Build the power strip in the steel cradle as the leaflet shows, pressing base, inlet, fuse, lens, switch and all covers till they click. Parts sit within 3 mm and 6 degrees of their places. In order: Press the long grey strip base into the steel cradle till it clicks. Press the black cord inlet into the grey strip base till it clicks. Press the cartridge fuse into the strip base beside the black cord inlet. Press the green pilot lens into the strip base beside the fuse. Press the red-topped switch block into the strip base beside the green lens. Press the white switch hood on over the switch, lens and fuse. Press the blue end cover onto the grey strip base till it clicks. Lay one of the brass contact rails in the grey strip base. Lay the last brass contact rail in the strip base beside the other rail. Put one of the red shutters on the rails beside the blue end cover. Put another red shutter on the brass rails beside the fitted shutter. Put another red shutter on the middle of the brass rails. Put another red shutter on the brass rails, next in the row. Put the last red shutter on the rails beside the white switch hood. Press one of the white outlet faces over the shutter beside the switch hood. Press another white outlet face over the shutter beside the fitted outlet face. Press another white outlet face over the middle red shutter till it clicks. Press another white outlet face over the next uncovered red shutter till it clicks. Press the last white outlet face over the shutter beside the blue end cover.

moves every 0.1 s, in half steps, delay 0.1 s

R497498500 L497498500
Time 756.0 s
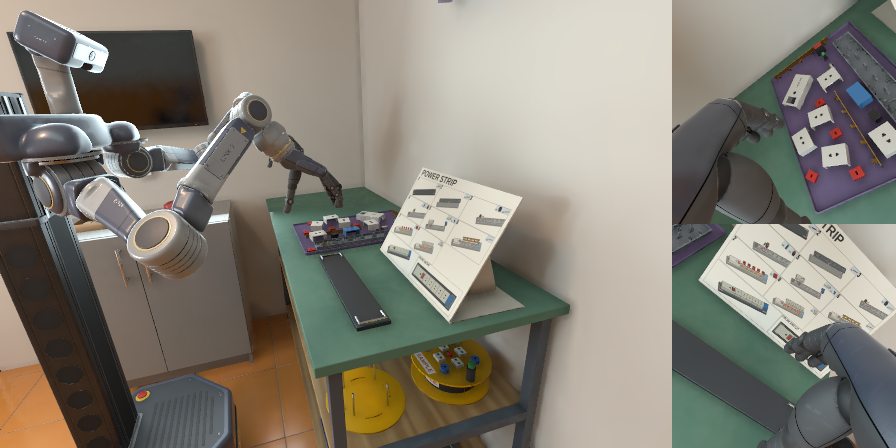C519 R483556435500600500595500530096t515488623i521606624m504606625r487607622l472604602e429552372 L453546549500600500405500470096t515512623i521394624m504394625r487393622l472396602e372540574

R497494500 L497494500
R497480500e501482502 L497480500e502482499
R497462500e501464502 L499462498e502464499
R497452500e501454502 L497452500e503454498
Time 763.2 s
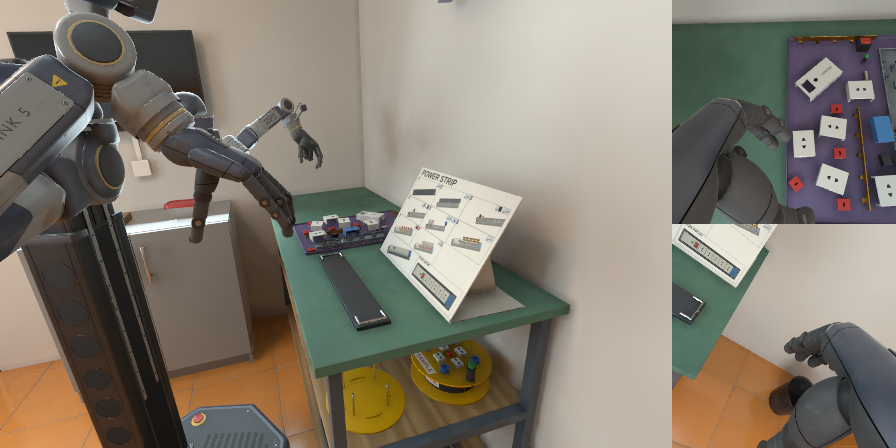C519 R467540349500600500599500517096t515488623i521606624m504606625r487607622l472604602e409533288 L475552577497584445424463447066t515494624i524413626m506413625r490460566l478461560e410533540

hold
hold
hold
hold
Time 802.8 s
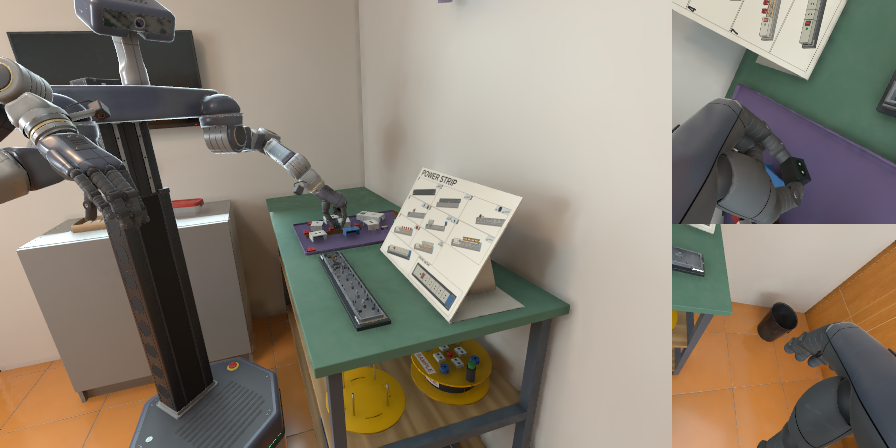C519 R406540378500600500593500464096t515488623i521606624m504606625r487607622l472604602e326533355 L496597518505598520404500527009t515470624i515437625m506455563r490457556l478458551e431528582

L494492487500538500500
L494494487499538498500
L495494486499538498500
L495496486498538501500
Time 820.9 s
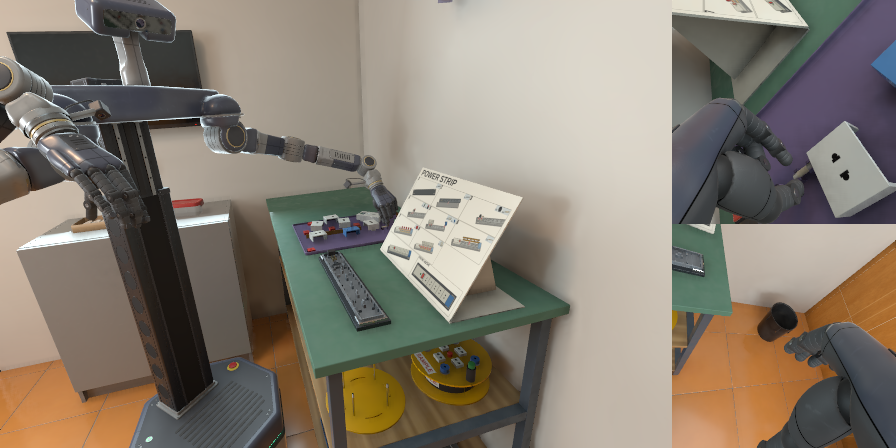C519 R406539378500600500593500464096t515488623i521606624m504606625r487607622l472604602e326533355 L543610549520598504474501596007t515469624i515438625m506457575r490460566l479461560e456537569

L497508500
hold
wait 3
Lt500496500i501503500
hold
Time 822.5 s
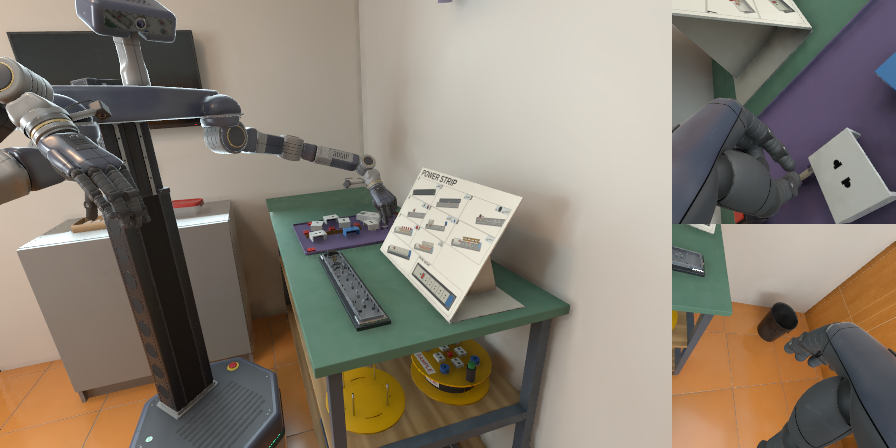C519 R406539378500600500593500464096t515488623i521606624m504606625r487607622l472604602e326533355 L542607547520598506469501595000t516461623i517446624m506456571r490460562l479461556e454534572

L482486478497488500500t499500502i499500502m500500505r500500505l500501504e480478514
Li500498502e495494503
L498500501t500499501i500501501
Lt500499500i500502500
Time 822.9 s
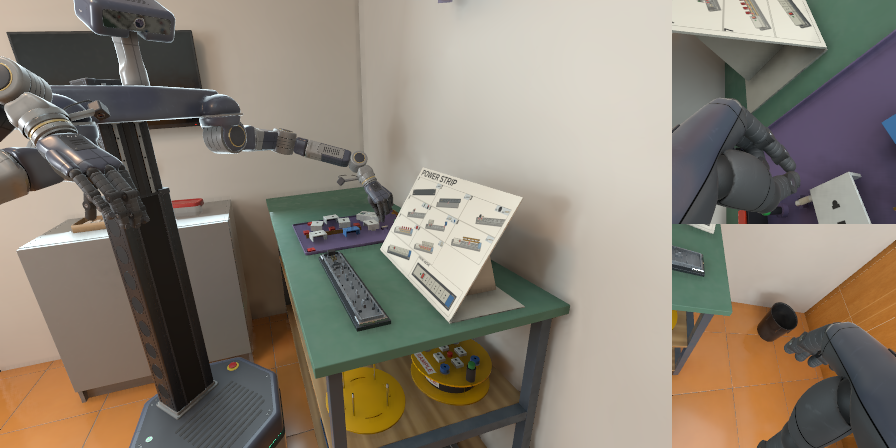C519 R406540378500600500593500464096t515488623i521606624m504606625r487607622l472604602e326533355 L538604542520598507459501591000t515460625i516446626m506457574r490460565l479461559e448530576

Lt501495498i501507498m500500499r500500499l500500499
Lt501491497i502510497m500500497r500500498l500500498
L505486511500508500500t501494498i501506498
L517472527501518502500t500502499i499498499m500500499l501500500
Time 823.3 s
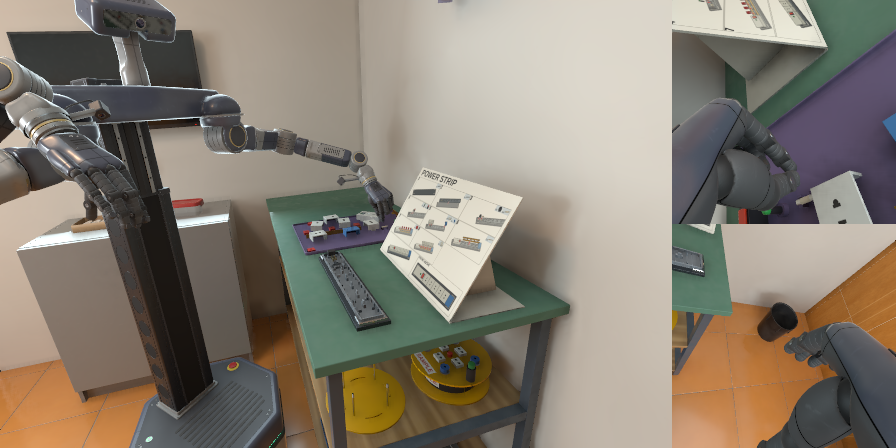C519 R406539378500600500593500464096t515488623i521606624m504606625r487607622l472604602e326533355 L538603543520598507459501591000t515459624i517448625m506456573r490460565l479461559e448530576

L520482532503522500500t500508500i498491500m500500502r500500501l500500501
L516510526503520500500t500509500i499490500r500500502
L508518514m500500502l500500501
L503508505500504500500
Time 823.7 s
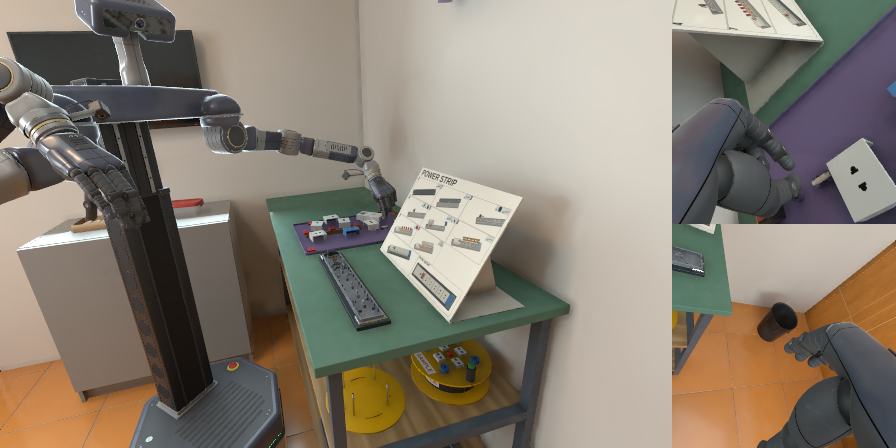C519 R406539378500600500593500464096t515488623i521606624m504606625r487607622l472604602e326533355 L542601548520598506473500596001t515465624i516442625m506456574r490460565l479461559e454531572

hold
hold
hold
hold
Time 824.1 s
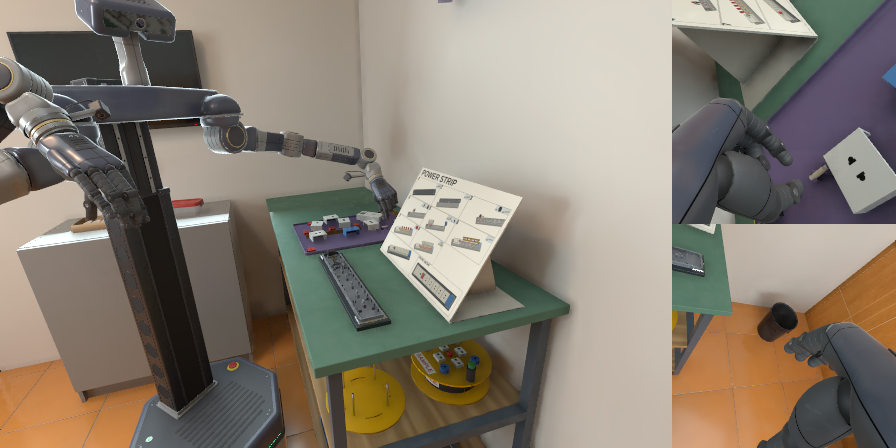C519 R406539378500600500593500464096t515488623i521606624m504606625r487607622l472604602e326533355 L543603549520598505474500597006t515468624i516438625m506456574r490460566l479461559e456532571

L492502499
L488508496500498500500
L490518497
L496526501
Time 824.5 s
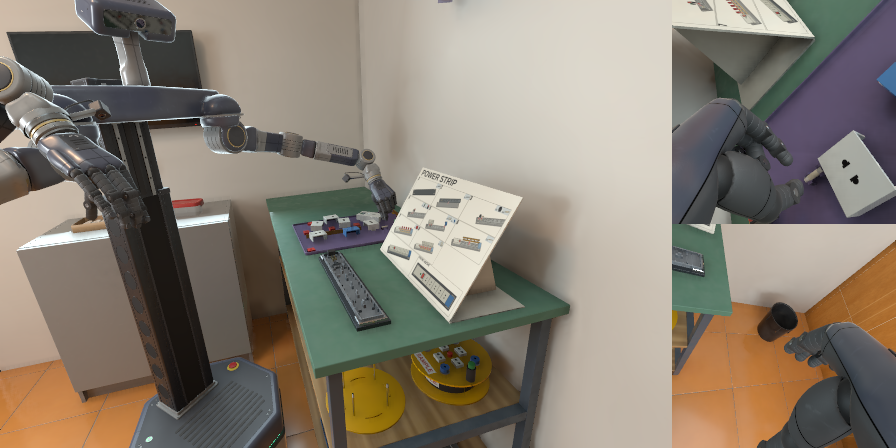C519 R406539378500600500593500464096t515488623i521606624m504606625r487607622l472604602e326533355 L542604548520598506474500596006t515468624i516438625m506456574r490460566l479461559e454532572

L498530501e511512492
L500530500
L499524498
L497518500
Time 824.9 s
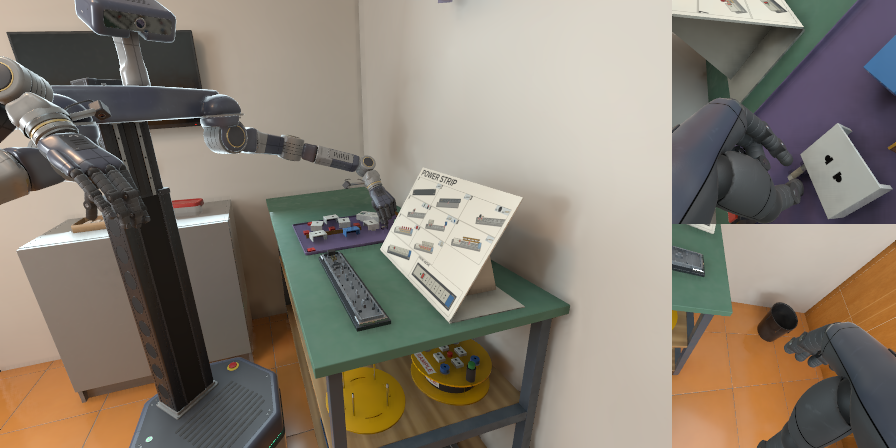C519 R406539378500600500593500464096t515488623i521606624m504606625r487607622l472604602e326533355 L542611549520598505474500596006t515468624i516438625m506456574r490460566l479461559e455535570

hold
L497500500
hold
hold
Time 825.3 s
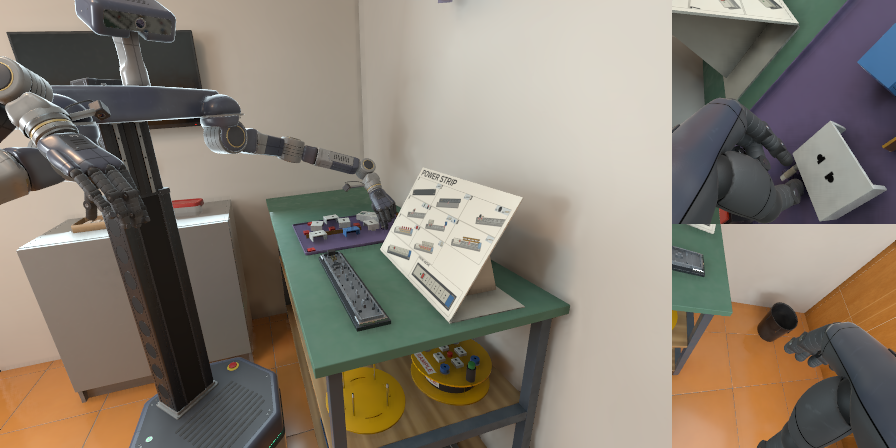C519 R406539378500600500593500464096t515488623i521606624m504606625r487607622l472604602e326533355 L541613549520598506474500596006t515468624i516438625m506456574r490460566l479461559e456537570

Lt500497500i500503500
Lt500496500i500504500
Li500504500
Lt500497500i500504500
Lt500497500i501504500
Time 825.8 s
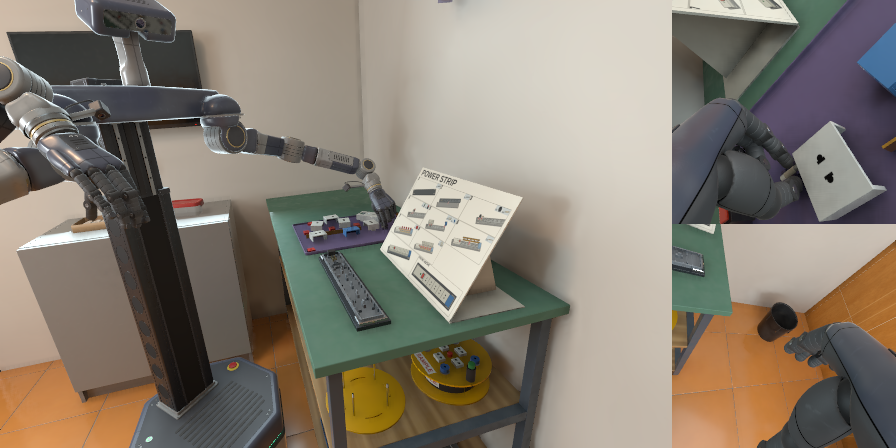C519 R406539378500600500593500464096t515488623i521606624m504606625r487607622l472604602e326533355 L541613549520598506474500596001t515465624i516442625m506456574r490460566l479461559e456537570

Lt500497500i501505500
Lt500499500i501505500
Li500502499
Lt500495498i501506497m500500498r500500499l500500499
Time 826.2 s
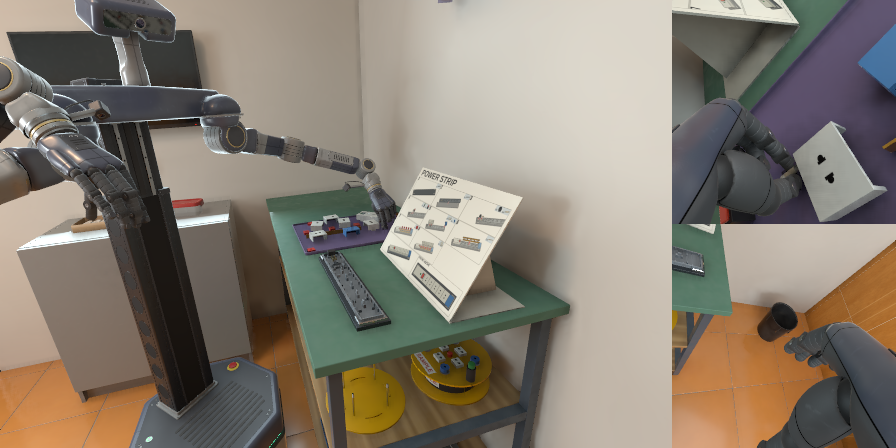C519 R406539378500600500593500464096t515488623i521606624m504606625r487607622l472604602e326533355 L541612548520598506474500596000t515464624i516444626m506456574r490460566l479461559e456537570

Lt500491497i501509496m500500497r500500497l501500497
L498496501m500500497
L496478498500498500500t500494499i501507498m500500497r500500497
L493460493500494500500t501497500i501504499m500500497r500500497l500500497
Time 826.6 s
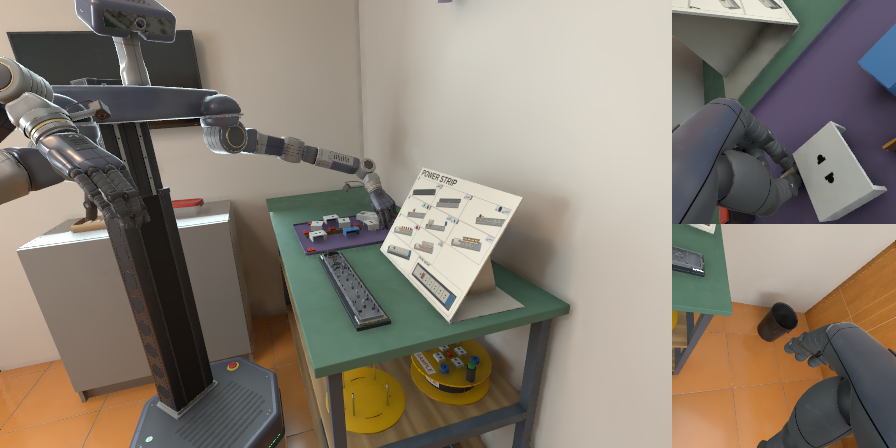C519 R406539378500600500593500464096t515488623i521606624m504606625r487607622l472604602e326533355 L541612548520598506473500596000t515462624i516445625m506456571r491460563l479461557e455536570

L480454475500484500500m500500497
L469462460500474500500t501497499m500500497r499499498l500499499e462458532
L476476470499482498500i500503499
L490490490499494498500
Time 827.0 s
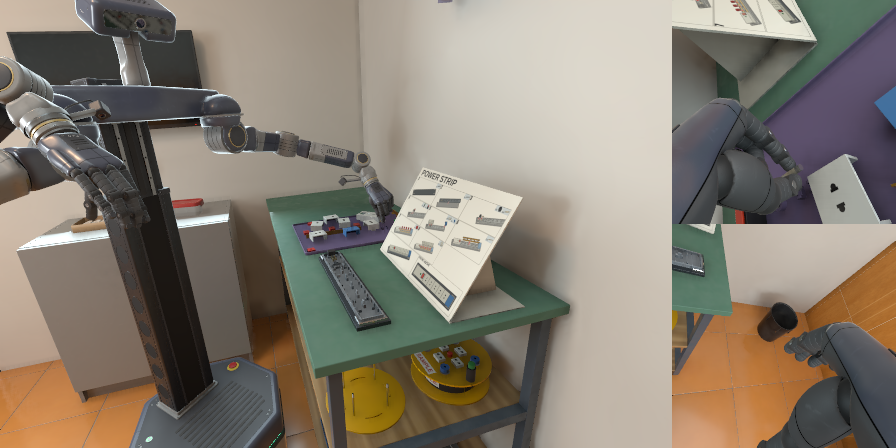C519 R406539378500600500593500464096t515488623i521606624m504606625r487607622l472604602e326533355 L537604543519598508461500592000t515463624i517445625m506456568r490460561l479461555e448529576

L499498498
hold
hold
Le494522499
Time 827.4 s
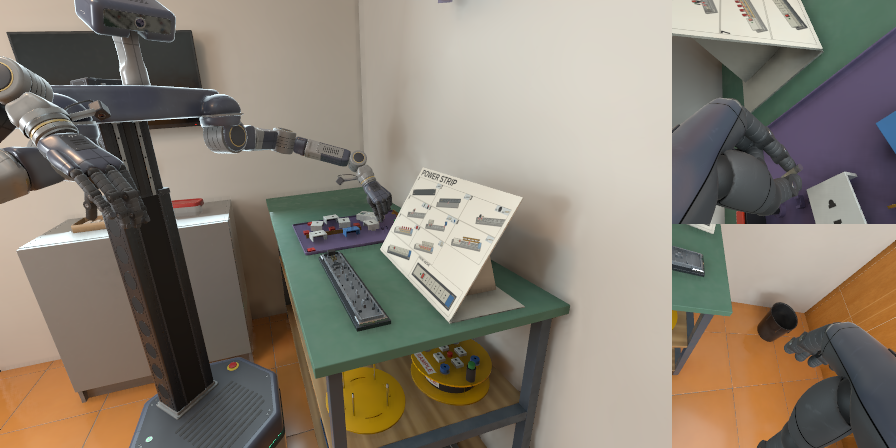C519 R406539378500600500593500464096t515488623i521606624m504606625r487607622l472604602e326533355 L537603542519598508460500592000t515463624i516445625m506456567r490459561l479460555e448529576

L497498500e488546496
Le485554493
Le490554490
Le492554486
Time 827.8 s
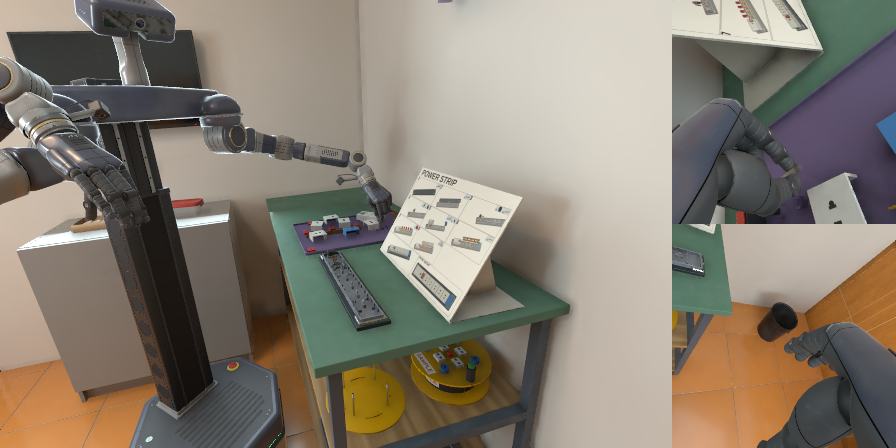C519 R406539378500600500593500464096t515488623i521606624m504606625r487607622l472604602e326533355 L537603542519598508460500592000t515463624i516445625m506456567r490459561l479460555e446537576

Le494554482
Le497554478
Le499554474
Le501552470
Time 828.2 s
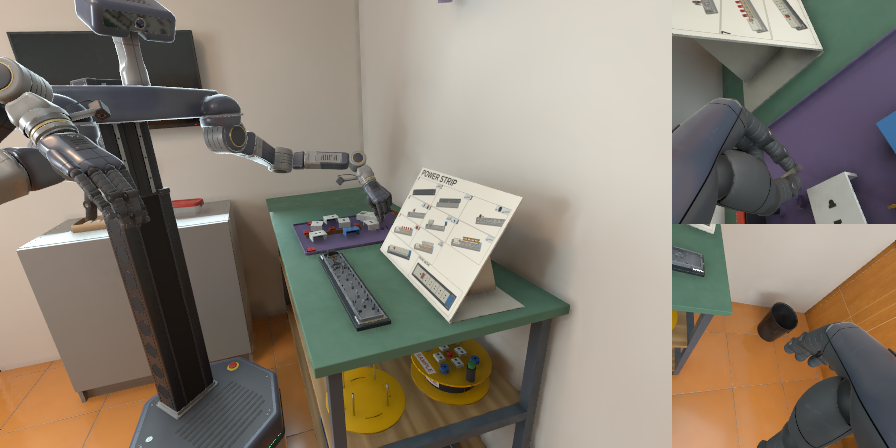C519 R406539378500600500593500464096t515488623i521606624m504606625r487607622l472604602e326533355 L537603542519598508460500592000t515463624i516445625m506456567r490459561l479460555e444548572

Le502548469
Le506546467
Le508544463
Le509540461
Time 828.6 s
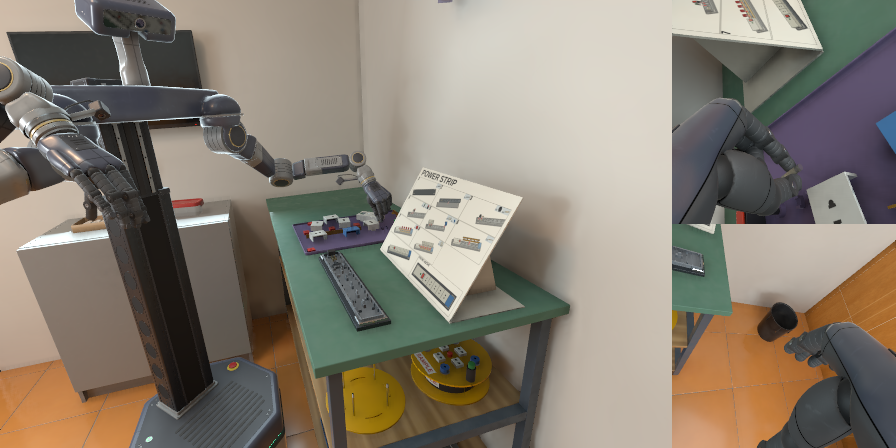C519 R406539378500600500593500464096t515488623i521606624m504606625r487607622l472604602e326533355 L537603542519598508460501592000t515463624i516445625m506456567r490459561l479460555e444559565

Le511536460
Le513534459
Le514530458
Le515526460
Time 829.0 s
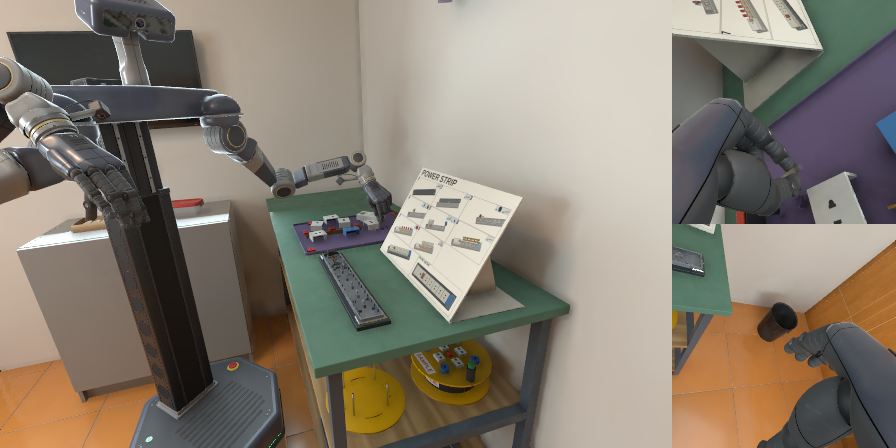C519 R406539378500600500593500464096t515488623i521606624m504606625r487607622l472604602e326533355 L537603542519598508460501592000t515463624i516445625m506456567r490459561l479460555e446568556

Le517522458
Le519520457
Le519518457
Le520514459
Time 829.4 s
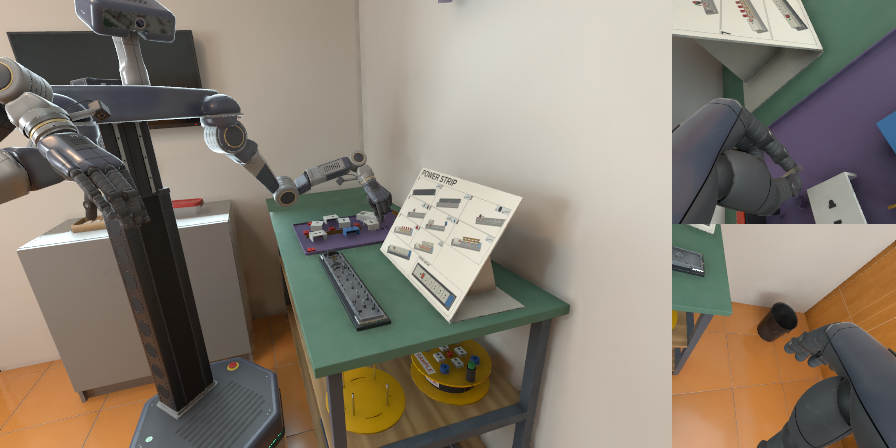C519 R406539378500600500593500464096t515488623i521606624m504606625r487607622l472604602e326533355 L537603542519598508460501592000t515463624i516445625m506456567r490459561l479460555e449573547

Le520510459
Le520508459
Le521506461
L494494495501496502500e514508461
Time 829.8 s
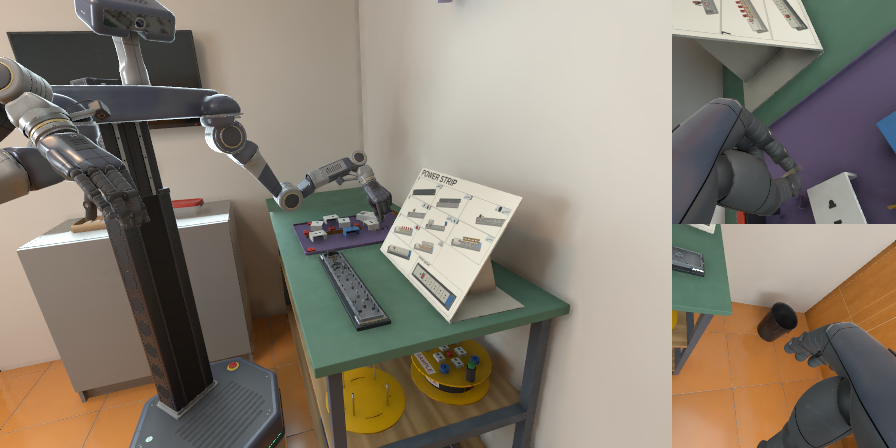C519 R406539378500600500593500464096t515488623i521606624m504606625r487607622l472604602e326533355 L537603542519598508460501592000t515463624i516445625m506456567r490459561l479460555e453576538

L482474478501484502500e496518463
L472460461500474500500
L464468449500466500500t500495498m500500501
L461480445500464500500t500494498i501504499
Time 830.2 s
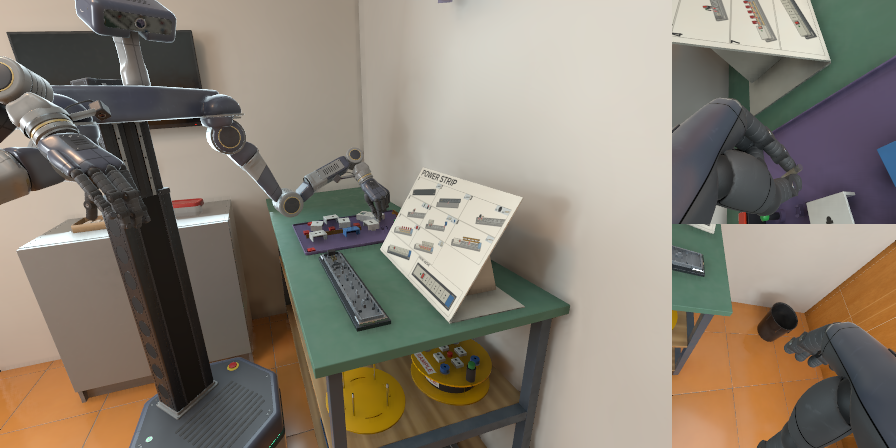C519 R406539378500600500593500464096t515488623i521606624m504606625r487607622l472604602e326533355 L534599538518598510451500587000t515463624i516445625m506456567r490459561l479460555e452580530

L458488441500462500500m500500499r500499499l500499499
L458492441500462500500t501494498i501506498r500499498
L459496443500462500500t501493498i501508497m500500497l500499498
L459498443500462500500r500499498l500499498
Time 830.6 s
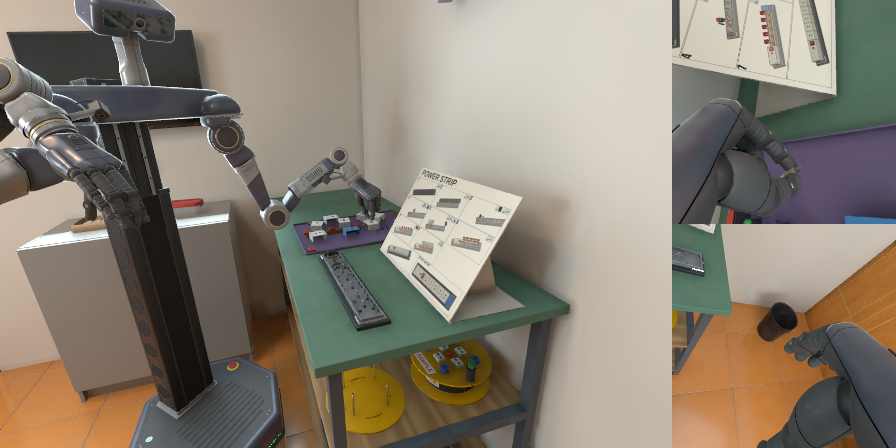C519 R406539378500600500593500464096t515488623i521606624m504606625r487607622l472604602e326533355 L524596524514598516426500567000t515462624i516445626m506456567r490459559l478459554e438589519

L459498443500464500500m500499497r500499498
L459498443500464500500r500499498l500499498
L461500445498462501500r500499498
L461502445498462501500
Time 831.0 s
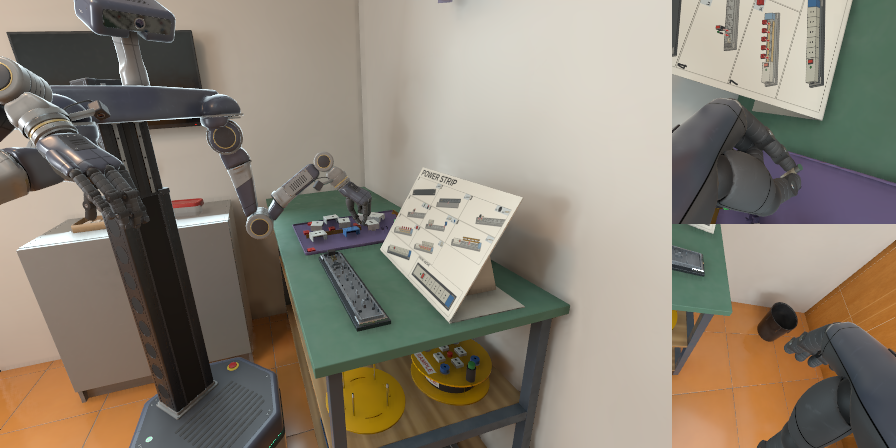C519 R406539378500600500593500464096t515488623i521606624m504606625r487607622l472604602e326533355 L515595511509598519410500543000t515462624i516446625m506455564r490458557l478458551e427592513

L459504443501462502500
L459504443501462502500
L461506445500462500500
L461508445498462501500
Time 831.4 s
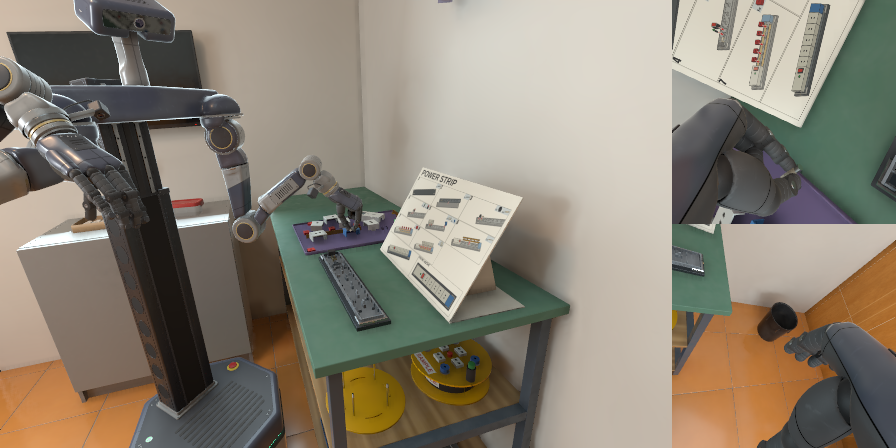C519 R406540378500600500593500464096t515488623i521606624m504606625r487607622l472604602e326533355 L507596500504598521402499520000t515462624i516446625m506455563r490457556l478458551e421593511

L459510446498462501500
L459514446500462500500
L462522446500462500500
L466528453500466500500
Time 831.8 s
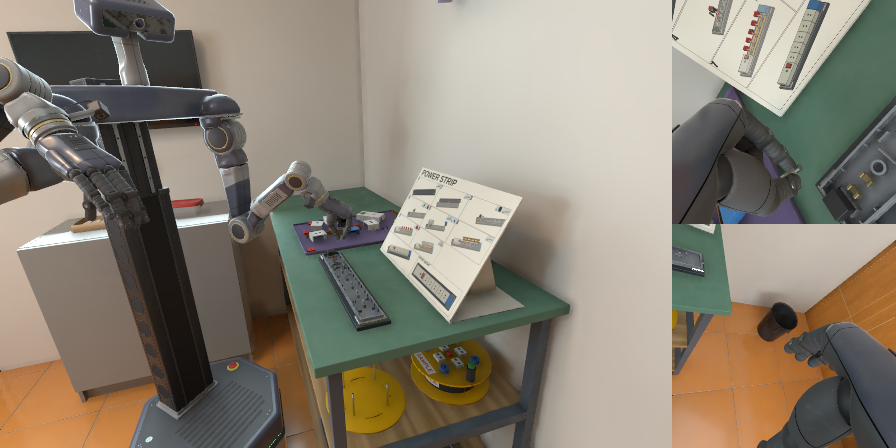C519 R406540378500600500593500464096t515488623i521606624m504606625r487607622l472604602e326533355 L498598488498598521400500491000t515462624i516446625m506455563r490457556l478458551e420593511

L479538471498478501500
L489538488498490501500
L496522498i501505498m500500499
L498506501t501495498i500503499m500501500l501501501
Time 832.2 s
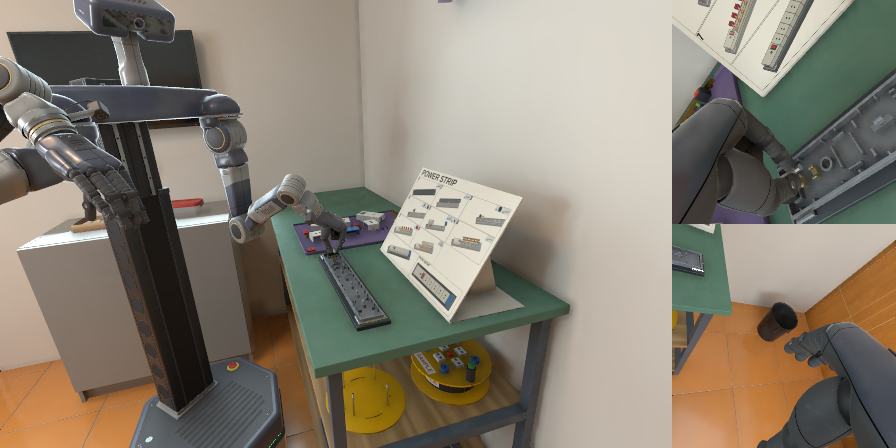C519 R406540378500600500593500464096t515488623i521606624m504606625r487607622l472604602e326533355 L493607481494598520404499473000t515462624i516446625m506455563r490457556l478458551e419593511

Lt501496499i500502499m500501502r500501502l501501502
Lt501497499m500501503r500501503l501501503
Lm500500503r500501503
Lm500500503l500501502
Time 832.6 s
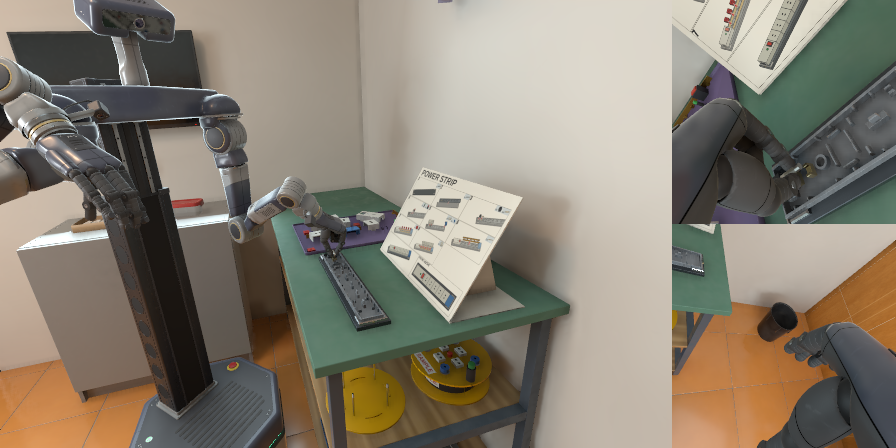C519 R406540378500600500593500464096t515488623i521606624m504606625r487607622l472604602e326533355 L493607481494598520404499474000t515462624i516444625m506456565r490458558l479459553e419593511

hold
L500498503
hold
hold
L501506502500506500500
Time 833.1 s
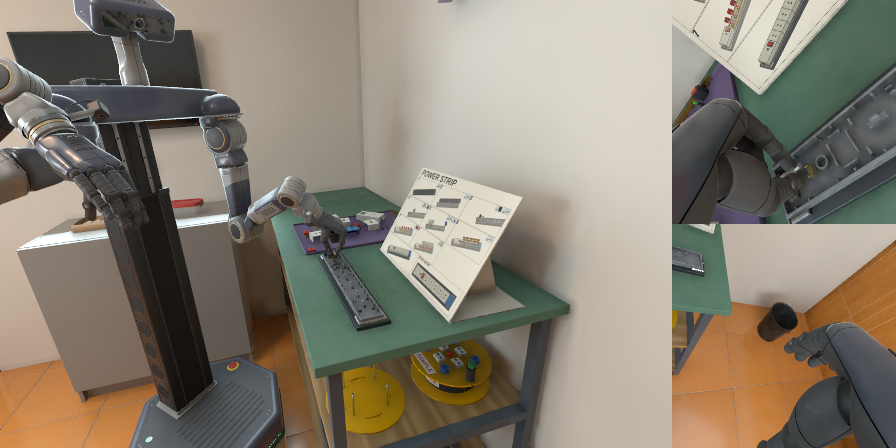C519 R406540378500600500593500464096t515488623i521606624m504606625r487607622l472604602e326533355 L493607481494598520404499474000t515462624i516444625m506456568r490458560l478460554e419593511

L498510501498512501500
L498510501
L500508503
L500506503
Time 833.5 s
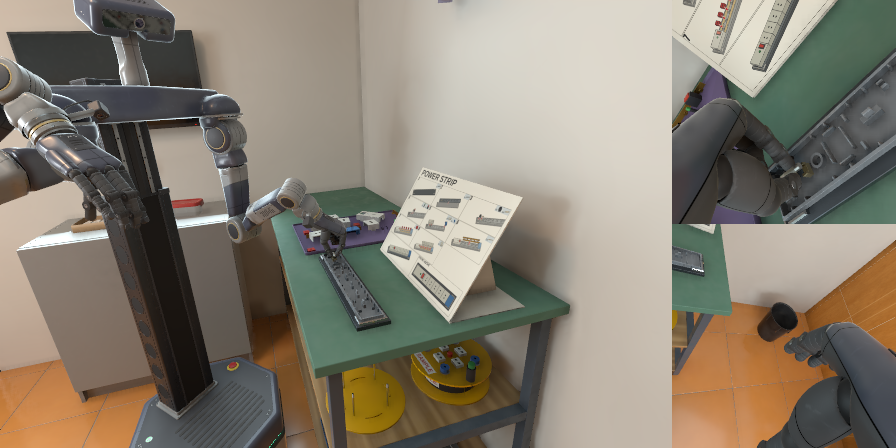C519 R406540378500600500593500464096t515488623i521606624m504606625r487607622l472604602e326533355 L493609481494598520402499479000t515462624i516444625m506456568r490458560l478460554e417593511

L500504503
hold
Lr500500501
hold
hold
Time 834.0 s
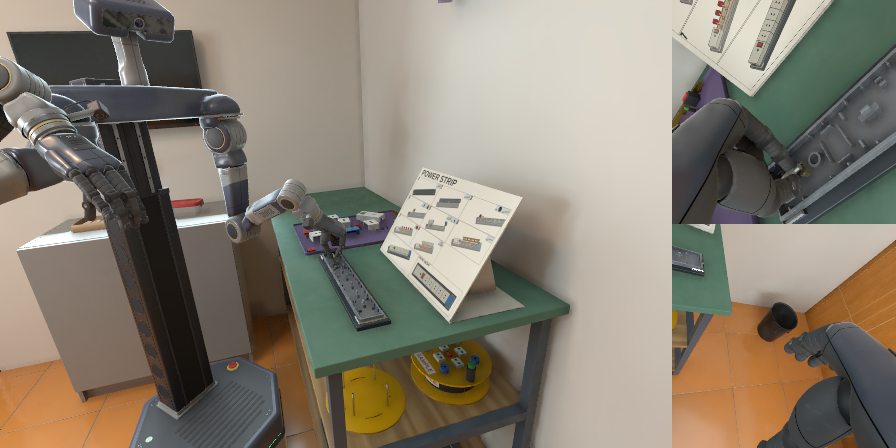C519 R406540378500600500593500464096t515488623i521606624m504606625r487607622l472604602e326533355 L493609481494598520402499479000t515463624i516445625m506456568r490458560l478460555e416593511

Lt500498499i500501500
Lt500499500i500499500r500500499
Lt500501500i500498500
Lt500503500i500497500
Lt500503500i499496500
hold
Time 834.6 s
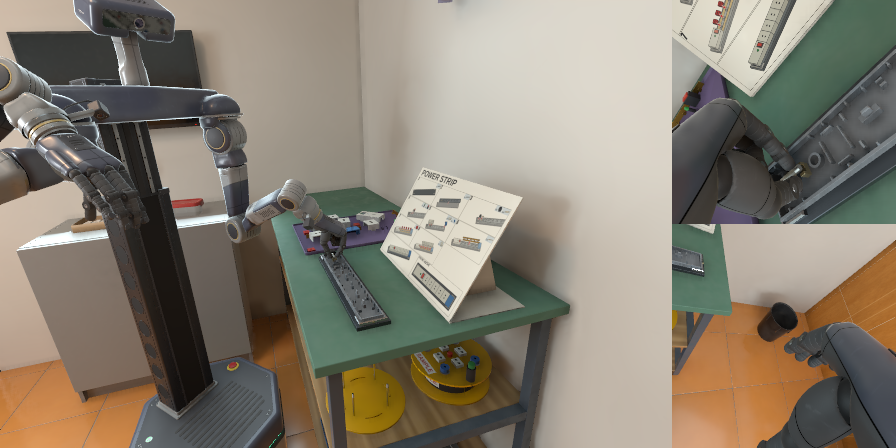C519 R406540378500600500593500464096t515488623i521606624m504606625r487607622l472604602e326533355 L493609481494598520402499479001t515466624i516443625m506456568r490458560l478460555e416593511

L498500501i499497500m500500501r500500501l500500501
Lm500500502r500501503l500501502
L498496501i500498500m500500502r500501505l501501503
L498486501m500500502l501501503
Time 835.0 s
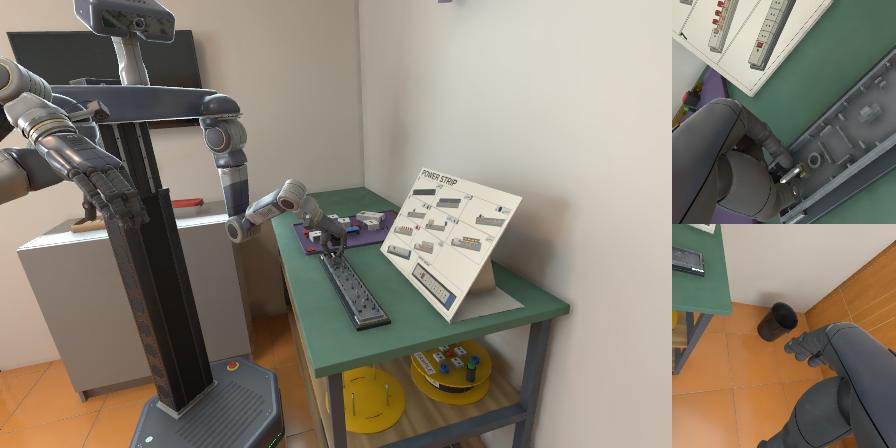C519 R406540378500600500593500464096t515488623i521606624m504606625r487607622l472604602e326533355 L493609481494598520402499479004t515467624i516440625m506456569r490459562l478461556e416593511

L498480501m500500502
L500482503m500500502r500500502l500500502
L495490503494502499500m500500502
L488496504485500496500m500500502
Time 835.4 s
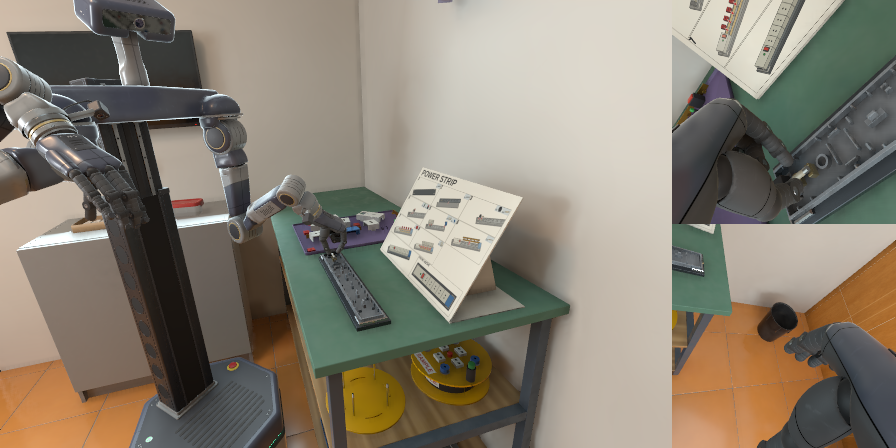C519 R406540378500600500593500464096t515488623i521606624m504606625r487607622l472604602e326533355 L493606481495598518402499479005t515467624i516439625m507456572r490460566l479461559e417593511

L482498503477500495500
L481498504473500493500m500500501
L485498503480500492500
hold
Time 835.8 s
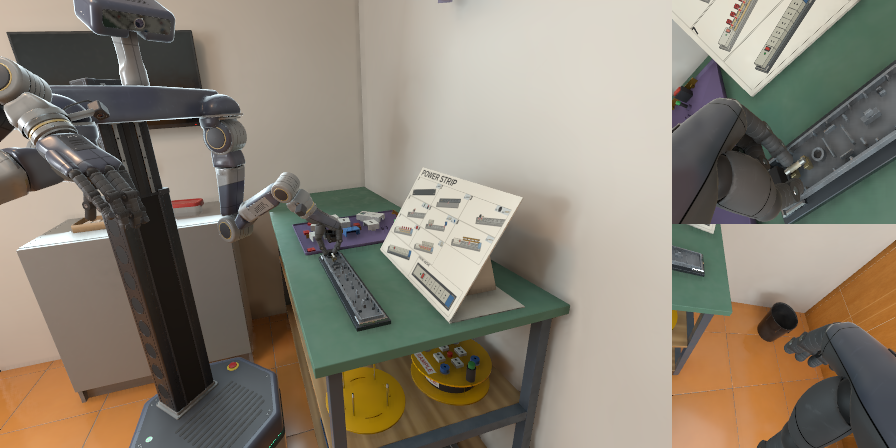C519 R406539378500600500593500464096t515488623i521606624m504606625r487607622l472604602e326533355 L489605480500600501402500479005t515467624i516439625m507456574r490460566l479461559e407592513

L498500501497500500500
hold
hold
L500504503
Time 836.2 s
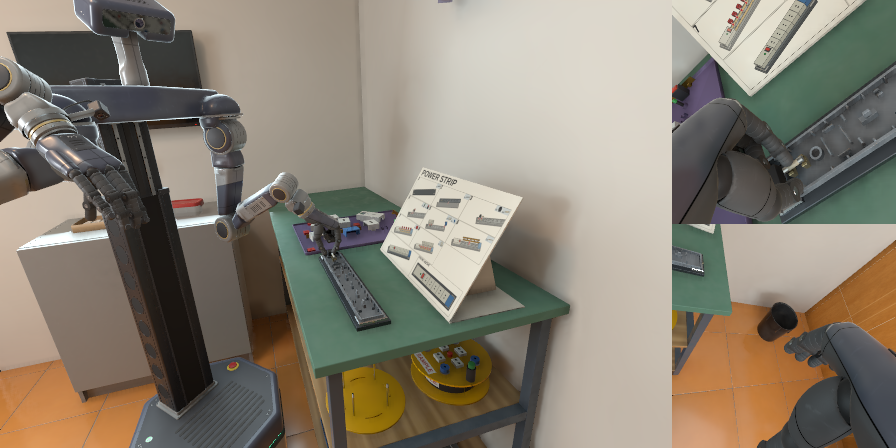C519 R406540378500600500593500464096t515488623i521606624m504606625r487607622l472604602e326533355 L489606480500600500402500480005t515467624i516439625m507456574r490460566l479461559e406592514

L500508503
L500512500
L500512500
L498512501
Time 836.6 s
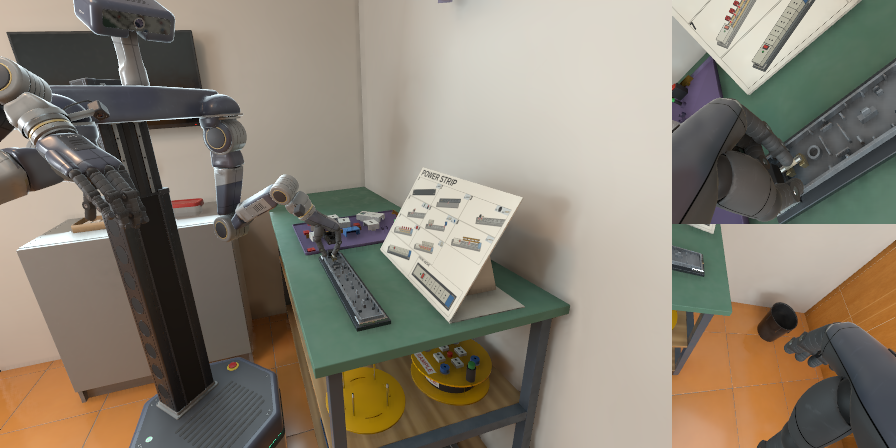C519 R406539378500600500593500464096t515488623i521606624m504606625r487607622l472604602e326533355 L489607480500600500402500479005t515467624i516439625m507456574r490460566l479461559e406592514

L497514502i500500501
L497514502
L497514502
hold
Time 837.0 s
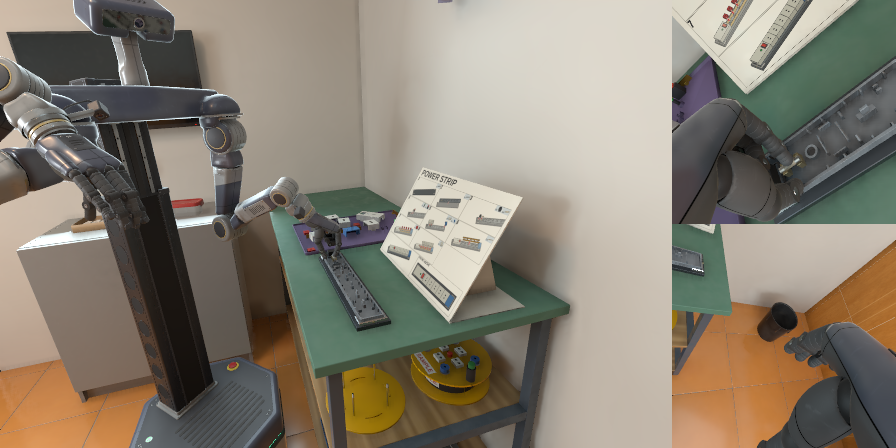C519 R406540378500600500593500464096t515488623i521606624m504606625r487607622l472604602e326533355 L490609480501600500402501479005t515468624i516438626m507456574r490460566l479461559e404592514

hold
L497512502500500503500
Lt500501500
Li499500500
hold
L496508501
L496490501
L501468504
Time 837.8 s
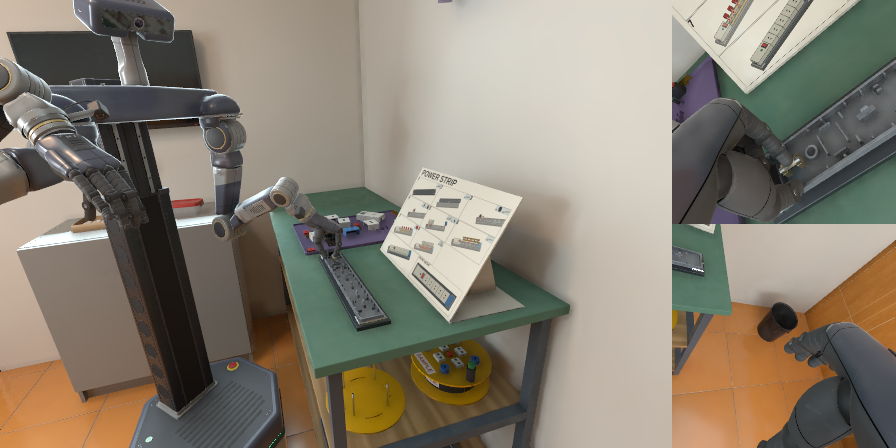C519 R406540378500600500593500464096t515488623i521606624m504606625r487607622l472604602e326533355 L489608480501600500402501479006t515468624i515438626m507456574r490460566l479461559e404592514

L517454520501508502500
L528456536503514500500
L520474528
L506490513500504500500i500500499
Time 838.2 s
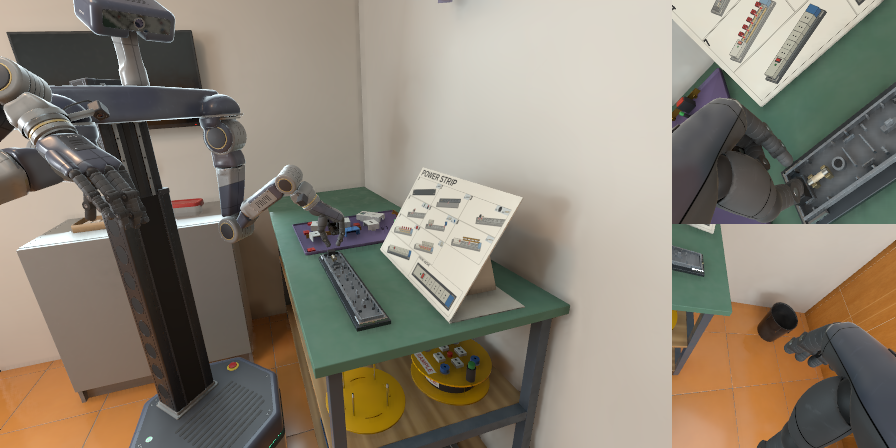C519 R406539378500600500593500464096t515488623i521606624m504606625r487607622l472604602e326533355 L493600485500600501401500486006t515468624i515438626m507456574r490460566l479461559e411593512

hold
hold
L518480522503508500500t500501500i500498500
L539462544504518499500
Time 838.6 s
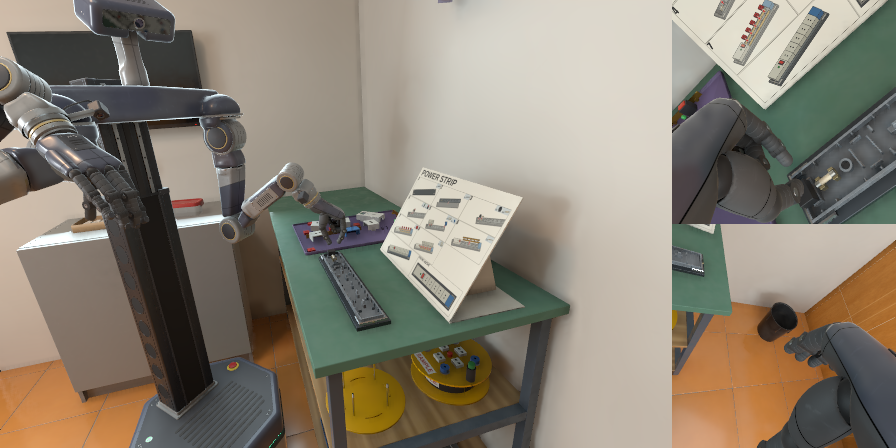C519 R406540378500600500593500464096t515488623i521606624m504606625r487607622l472604602e326533355 L495598487499600502401500489006t515469624i515438625m507456574r490460566l479461559e413593511

L554466562504524499500t500501500
L563480575506530501500
L570490581507532500500
L568494582506532498500e559490517
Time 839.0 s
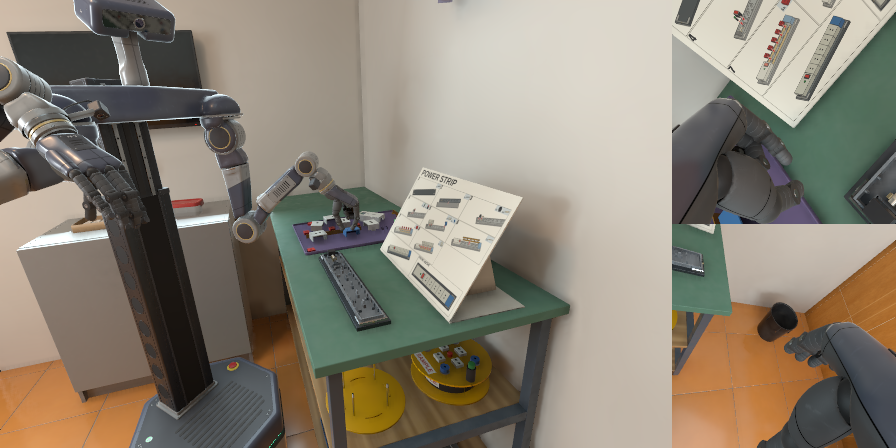C519 R406540378500600500593500464096t515488623i521606624m504606625r487607622l472604602e326533355 L507593500500600506400499507008t515469624i516437625m507456574r490460566l479461559e422592510

L568498582506532498500
L568500582508532497500
L568502582507532495500
L568502582507532495500
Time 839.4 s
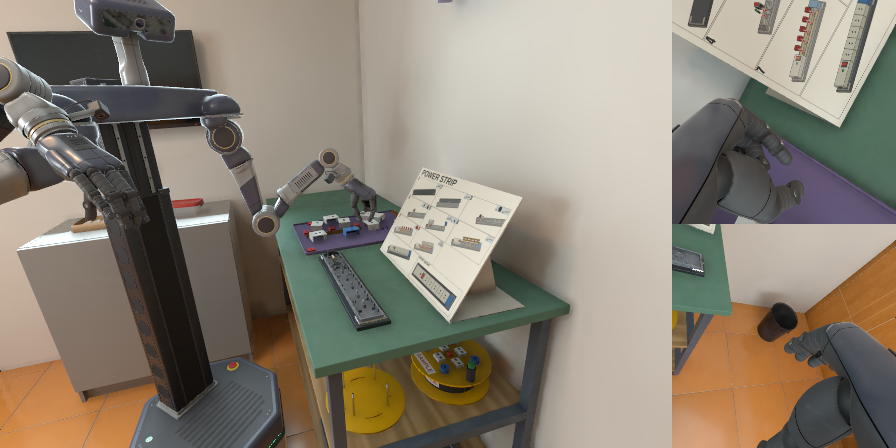C519 R406539378500600500593500464096t515488623i521606624m504606625r487607622l472604602e326533355 L522593517503599510405499531008t515469624i516437625m507456574r490460566l479461559e436590515

L568504582507532495500
L567508580507532495500
L567512580507532495500
L566514578507530495500
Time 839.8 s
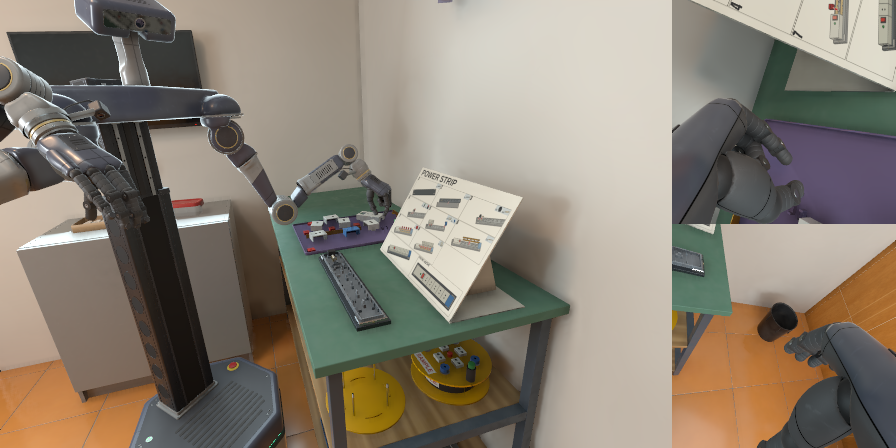C519 R406539378500600500593500464096t515488623i521606624m504606625r487607622l472604602e326533355 L538594535508599513415500553008t515469624i516437625m507456574r490460566l479461559e449583523

L558518571505528494500
L550524560504524495500
L535530542503516498500
L520532525503510498500
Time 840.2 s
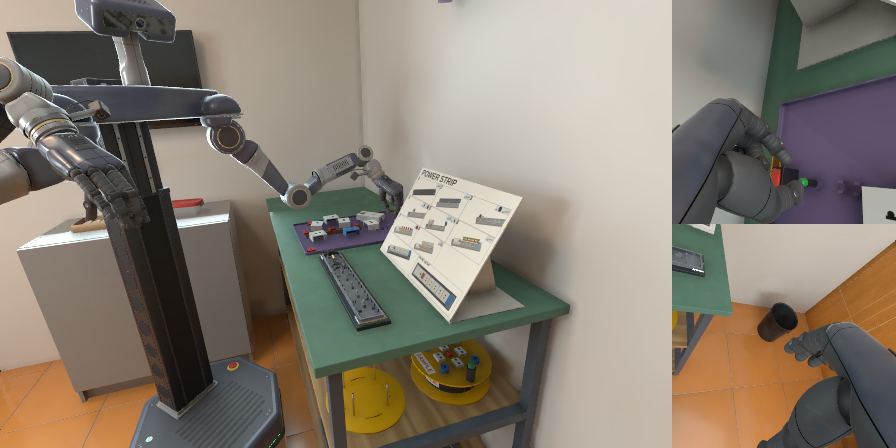C519 R406539378500600500593500464096t515488623i521606624m504606625r487607622l472604602e326533355 L551599550513598514427500568008t515469624i516437625m507456574r490460566l479461559e460573532

L507520510
L500506503502502499500
hold
hold
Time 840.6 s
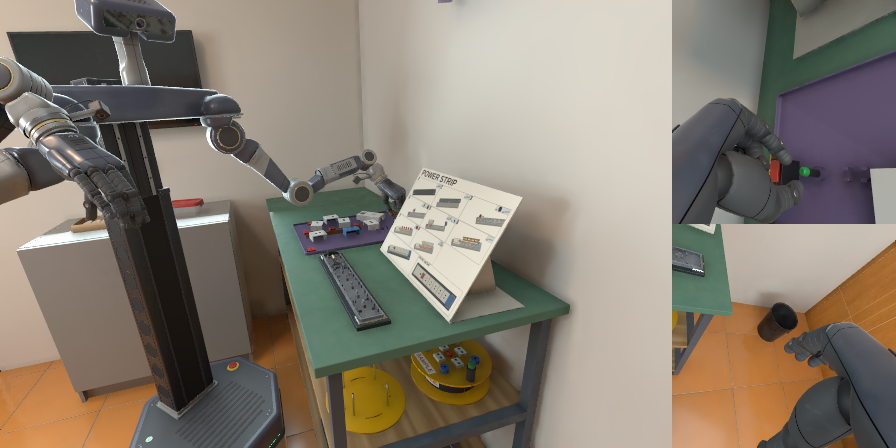C519 R406539378500600500593500464096t515488623i521606624m504606625r487607622l472604602e326533355 L552603552514598515429500571008t515469624i516437625m507456574r490460566l479461559e462570534

hold
hold
L498498497
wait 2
L497500500
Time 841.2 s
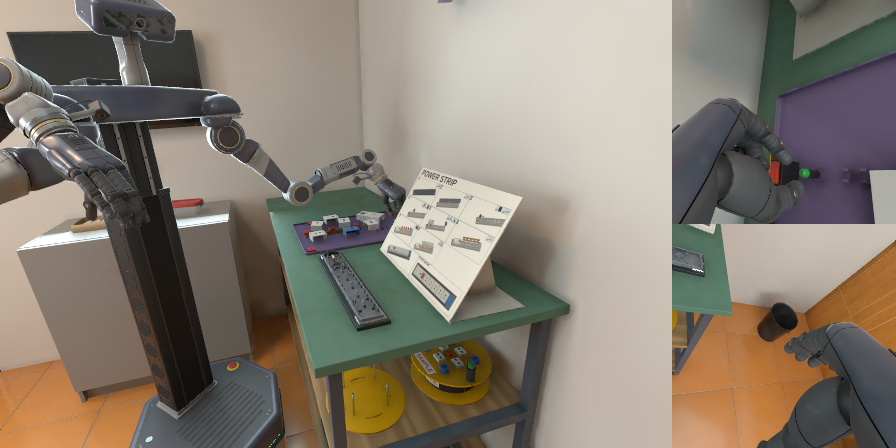C519 R406539378500600500593500464096t515488623i521606624m504606625r487607622l472604602e326533355 L552603551514598515429500571008t515469624i516437625m507456574r490460566l479461559e462571534

hold
hold
L500516500
L499534498
